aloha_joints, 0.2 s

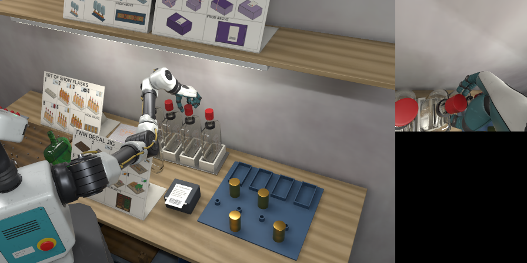R joints 49 36 53 -9 -87 57, 504 -652 305, 0 0 -100, 12 -99 0, 46, tips 13 16 124, 25 77 125, 6 77 125, -10 42 57, -22 40 52. Torso joints 450. Base. Camera -814 -246 1328, 72 -24 -65, -38 -92 -8
[0.861, 0.634, 0.921, -0.149, -1.522, 1.001, 0.48, 0.013, 0.016, 0.124, 0.025, 0.077, 0.125, 0.006, 0.077, 0.125, -0.010, 0.042, 0.057, -0.022, 0.040, 0.052, 0.450, 0.000, 0.000, 0.000]

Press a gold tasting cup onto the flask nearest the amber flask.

[0.861, 0.634, 0.921, -0.149, -1.522, 1.002, 0.51, 0.015, 0.014, 0.124, 0.024, 0.078, 0.125, 0.006, 0.078, 0.125, -0.010, 0.041, 0.061, -0.021, 0.039, 0.055, 0.450, 0.000, 0.000, 0.000]
